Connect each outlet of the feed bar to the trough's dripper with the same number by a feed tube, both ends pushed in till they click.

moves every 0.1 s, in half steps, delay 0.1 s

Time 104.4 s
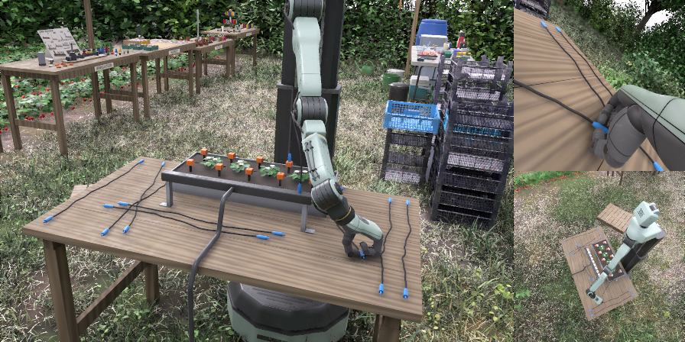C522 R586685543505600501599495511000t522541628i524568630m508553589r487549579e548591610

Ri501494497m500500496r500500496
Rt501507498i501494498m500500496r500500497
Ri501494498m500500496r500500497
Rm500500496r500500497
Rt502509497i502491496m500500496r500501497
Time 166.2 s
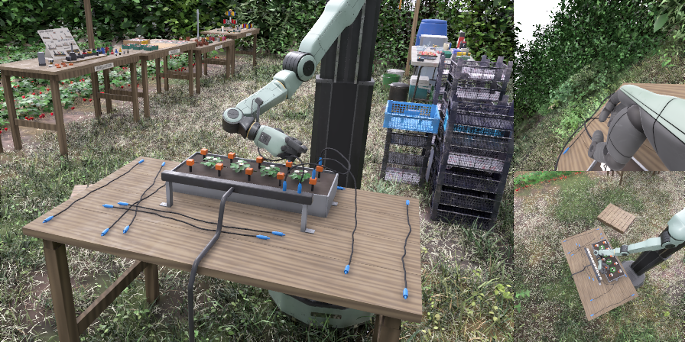C522 R545623614588537530530506405010t522536629i524577631m508552590r487548580e542564673

hold
R504488499501502502500
R506476498503504501500
R511472500503506501500r499501501
R511472500503506503500
R515468499505508502500r500500499
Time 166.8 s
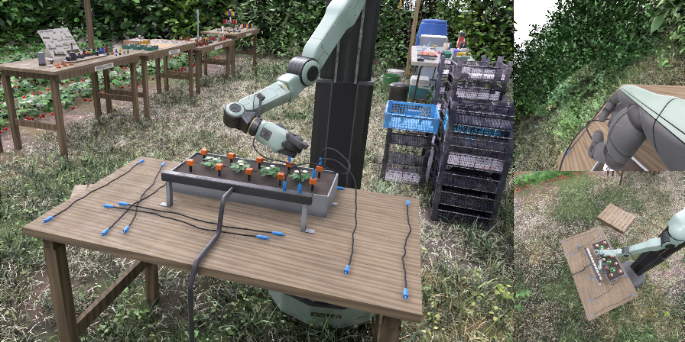C522 R546619614588539528527508404010t522536629i524577631m508552590r486548580e548570677

R520460495507510502500r501499499
R522458496508510504500
R525458498506510504500
R534454494506512504500
R542448494508514504500
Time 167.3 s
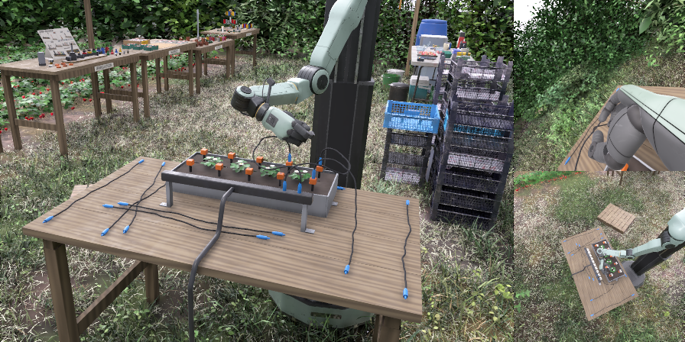C522 R551608613588542523518514403010t522535629i524577631m508552590r487548579e559579684

R550448491508514504500
R560450489510516505500
R568450489511518507500
R579456489511518507500
R585464487511520507500
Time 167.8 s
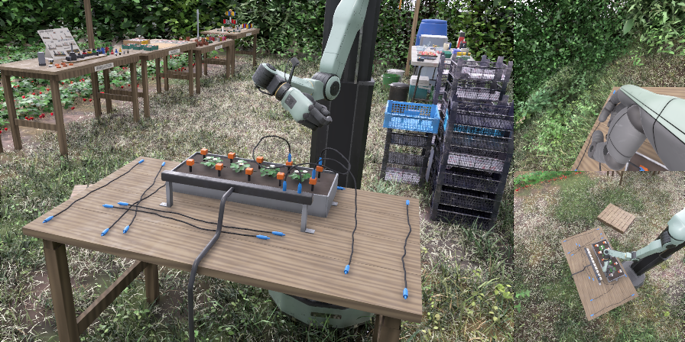C522 R566594610588546513502523403010t522535629i524577631m508552590r487548579e572586691

R574476493512520509500
R556488502510518511500
R549508508509522514500
R554524509510528518500
R563536510511532519500
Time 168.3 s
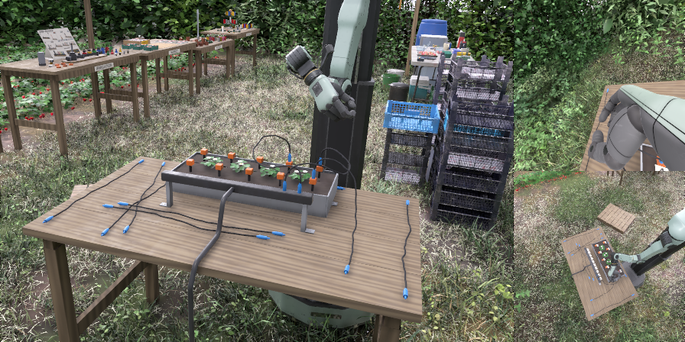C522 R585590608583555501480532408010t522535629i524577631m508552590r487548579e586590700

R567542510509532520500
R565544511509530518500
R558542509509528514500
R551540507508526512500
R549540508508526510500
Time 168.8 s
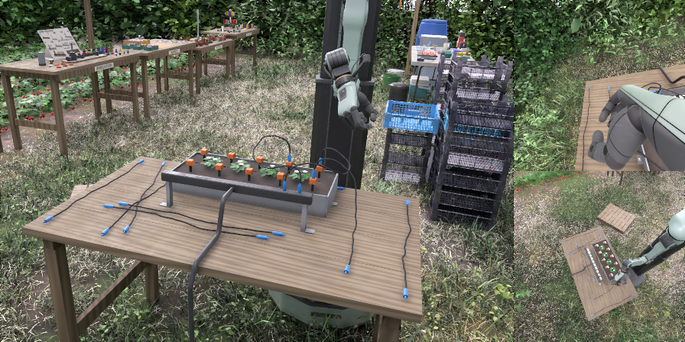C522 R600600610571569485451534420010t522535629i524577631m508552590r487548579e599593719

R553542511508526510500
R553544513508524510500
R553544511509524507500
R551546514511526507500
R553550517513526506500
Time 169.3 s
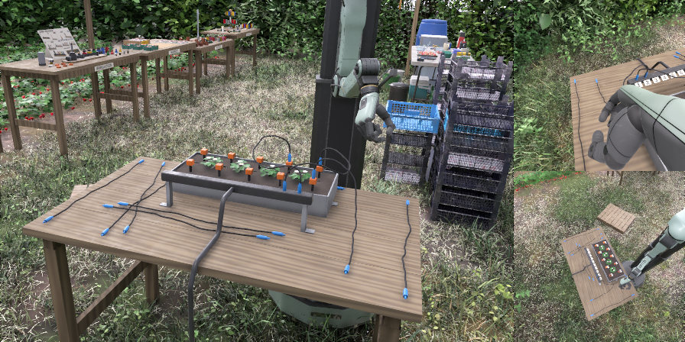C522 R616614613558577474428534440010t522535629i524577631m508552590r487548579e597592729

R553554519514526504500
R557562524518530504500
R563572533523534505500
R561580542525536504500
R555586548529536505500
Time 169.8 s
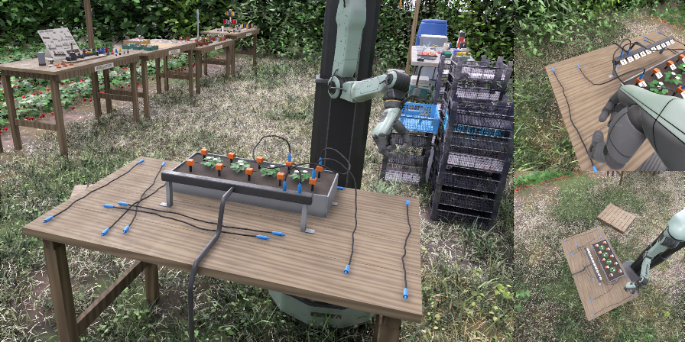C522 R631631620545585472412537469010t522535629i524577631m508552590r487548579e594592724

R550584550534536505500
R547580549534534507500
R546572545533532510500
R541564539531530510500
R537556532527530510500
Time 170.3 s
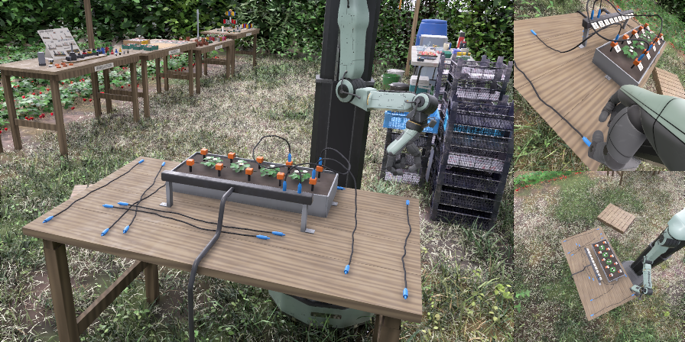C522 R644654634530594484406532510010t522535629i524577631m508552590r487548579e603592711

R532548525519528510500
R526542519513524512500
R515538514508516512500
R509528507505508509500
hold
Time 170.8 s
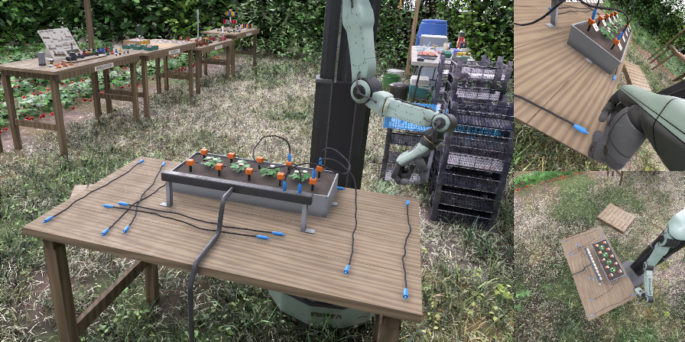C522 R652668641516598493409518537010t522535629i524577631m508552590r487548579e615590699

hold
hold
R500500500
R500510494501496504500
R498526484505490513500
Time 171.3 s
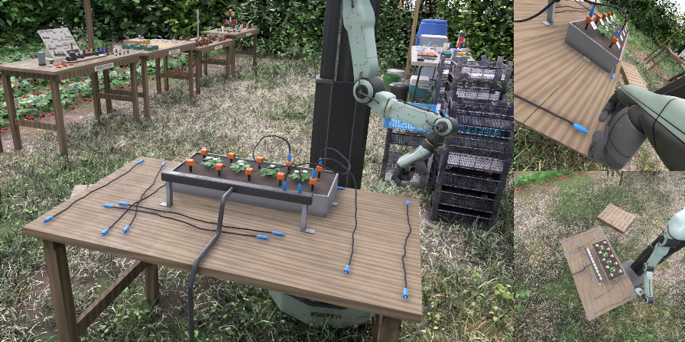C522 R652669641514599493409516538010t522535629i524577631m508552590r487548579e616589698

R497534480507486519500
R497534480507486519500
R497532484505488515500
R497530486505490513500
R497528491503492509500
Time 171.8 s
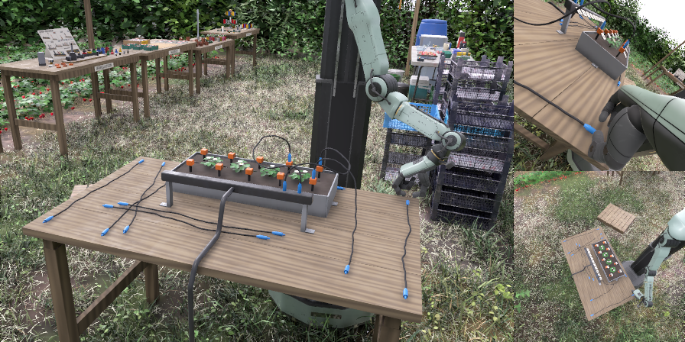C522 R650678637500600500404500528010t522535629i524577631m508552590r487548579e627584688

R498526494
R499522498499500503500
R500516500
R500510500
hold
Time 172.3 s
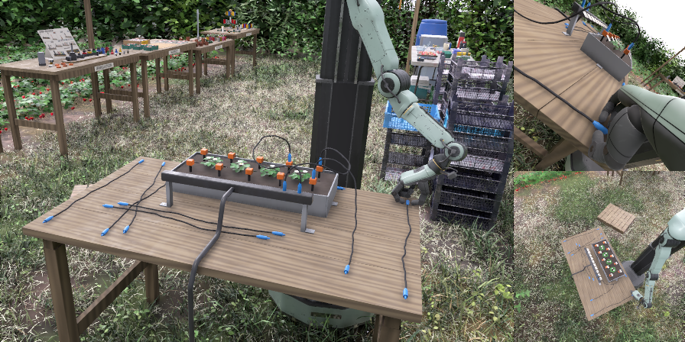C522 R650684635495600501403495525010t522535629i524577631m508552590r487548579e635578680

hold
Rt500502501i500497500
Rt500504501i500495500
hold
R497504503i501495500
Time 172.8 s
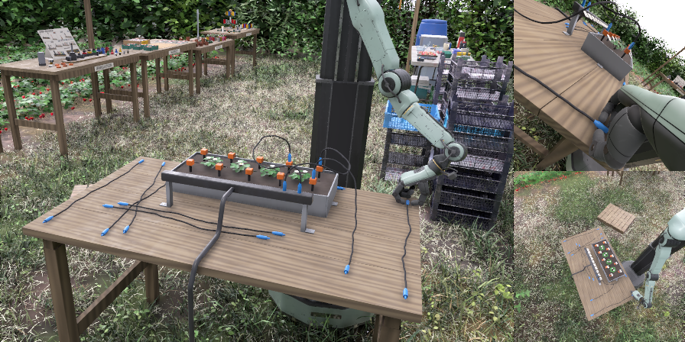C522 R650685635495600500403495525005t522538628i524573631m508552590r487548579e635578680

Ri501495500
Rt500501500i500495500
Rt500503500i500495500
Rt501500500i500499500
Rt501503498i501498498m500500498r500501498
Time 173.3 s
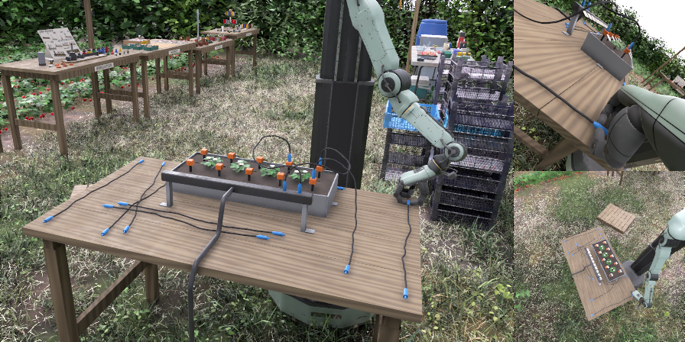C522 R650685635495600500403495525001t522540628i525568631m508552590r487548579e635578680

Rt501505497i501495497m500499496r500500496
Rt501506497
Rt501506499i501494498m500500496r500500497
Rm500500496r500500497
Rt501506499m500500496r500500497
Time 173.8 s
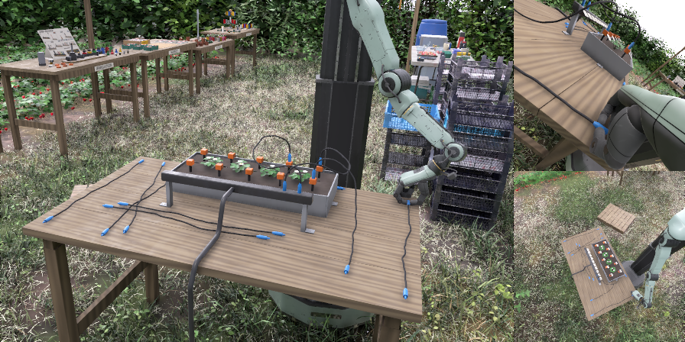C522 R650685635495600501403495525000t522541627i525566630m508552584r487548575e635578680

Rt501507498i501494497m500500496r500500497
R498500501t501508497i501493496m500500496r500501497
R498494501m500500496r500501497
R498486501t501508497i501492497m500501497r500501497
R500478500r500501498
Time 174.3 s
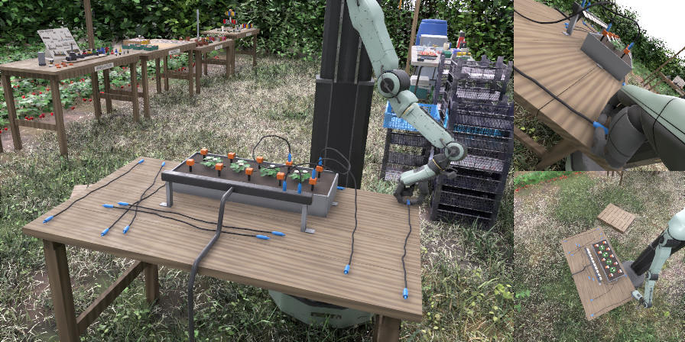C522 R650684635495600501403495525000t522542628i525566630m508552578r487549570e635579681

R502472506
R504468518501504504500i502492496m500501499r499502499
R510470535502508506500
R516488558501510502500
R521506571500512500500
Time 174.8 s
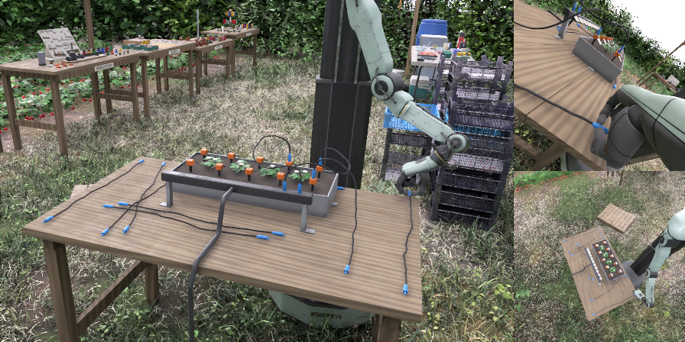C522 R651676641493600502404493529000t522542628i526566631m508554576r486552568e631582687

R518520568499512498500
R517526553499510496500
R512526540501508497500
R509520526
R504510511501502497500
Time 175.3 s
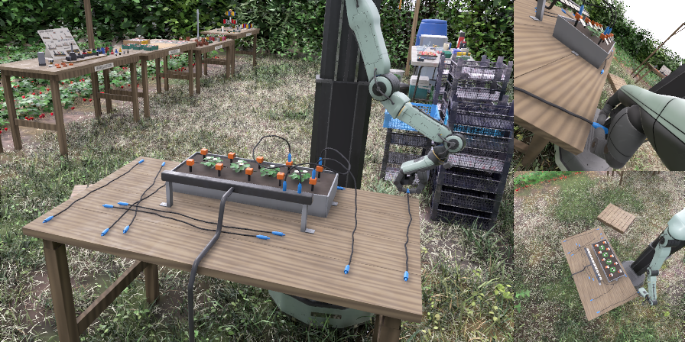C522 R655682655494600501407494537000t522542628i526566631m508554576r486552568e630585693

hold
hold
hold
R500508500
R500514500
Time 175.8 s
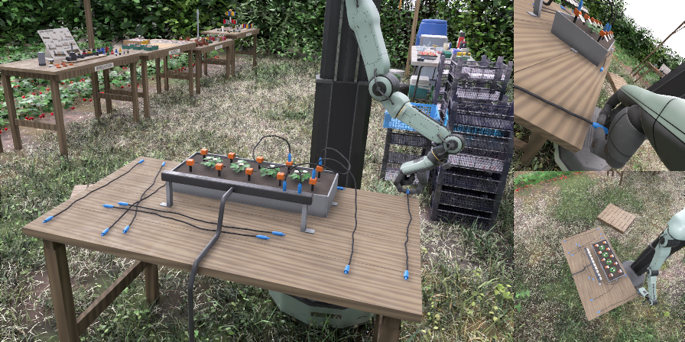C522 R656683657495600502407495538000t522542628i526566631m508554576r486552567e630585693

R500514500
R500510500t502508497i500493496
R500508500
R501508502
R500508500
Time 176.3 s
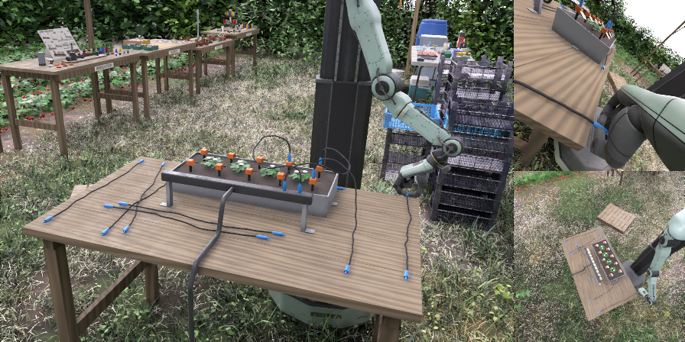C522 R656686657495600501407495538000t522541628i525566630m508554576r486552567e632583692

R500508500
R498510501
R497510499
hold
hold
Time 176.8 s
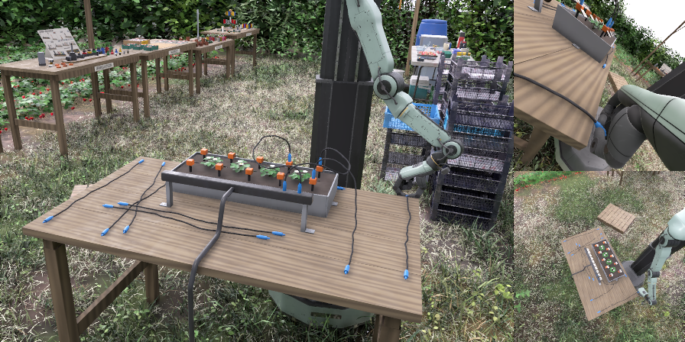C522 R656688657495600501407495538000t522541628i525566631m508554576r486552567e633583691

hold
R499504498
R499506498
hold
R499502498
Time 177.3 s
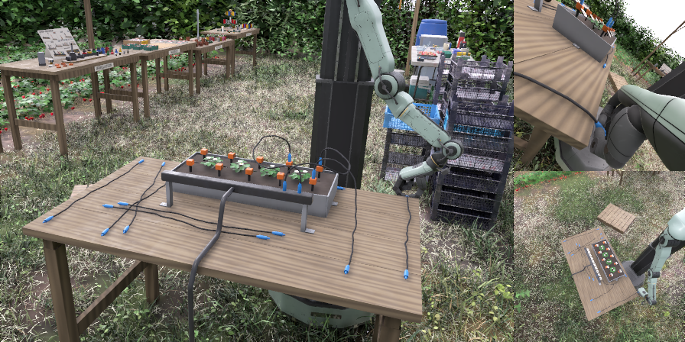C522 R656688657495600501407495538000t522541628i525566631m508554576r486552567e634582690

hold
hold
R499504498t503513494i502488493m500500501r500499501
R499508498t504521489i504481488
R499510498t505524487i505479485
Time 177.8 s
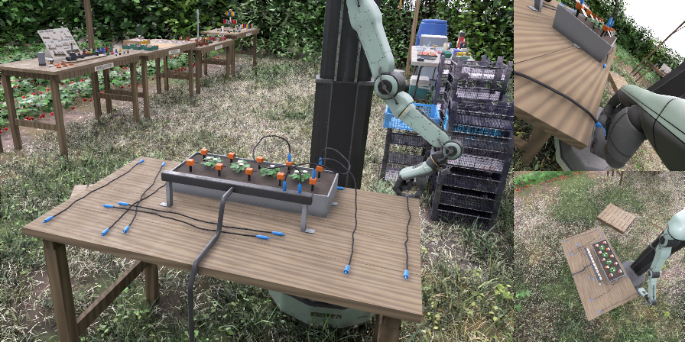C522 R656689657495600501407495538000t522541628i525566631m508554576r486551568e634582690

R497512499i505478485r500501500
R498512501m500500499r500501499
R498510501
R498510501
R499506503
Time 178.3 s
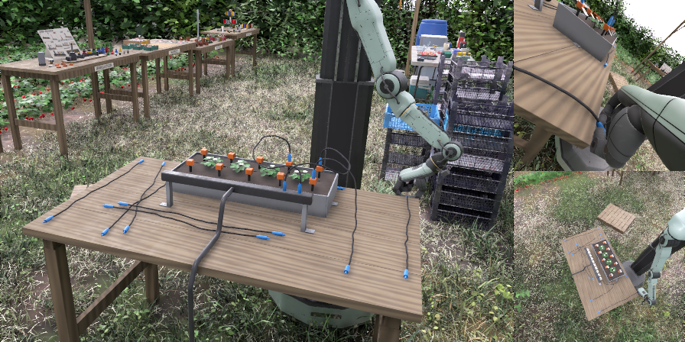C522 R656690656495600501408495538000t522542628i525566630m508554576r486552568e635581689

R501496508
R503484514
R503466514
R501452508502498499500
R498452501499490496500
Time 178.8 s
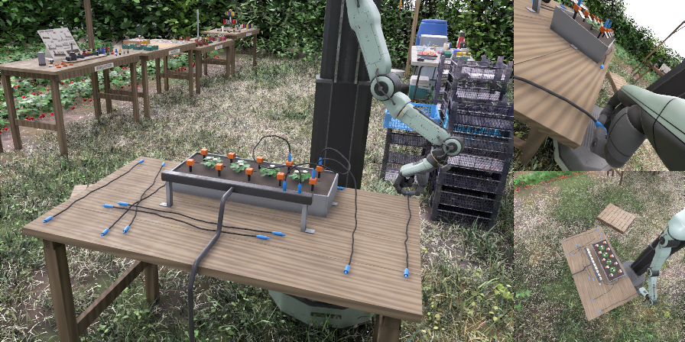C522 R657684659495600501407495537000t522543628i525566631m508554576r486552567e631584693

R496456495493482492500
R494454489488474489500
R490452482485466488500
R486452473481462490500
R483448464478460491500
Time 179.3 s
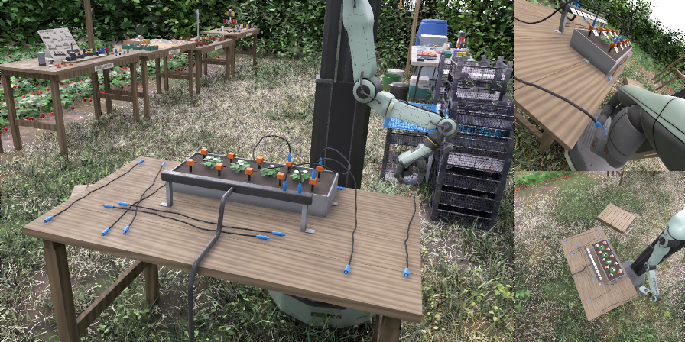C522 R655671655505600492401506515000t522543628i525566631m508554576r486552567e617590705

R488442460475458490500
R493436462474458492500
R501430466472460493500
R510426469472460493500
R515422471475460494500
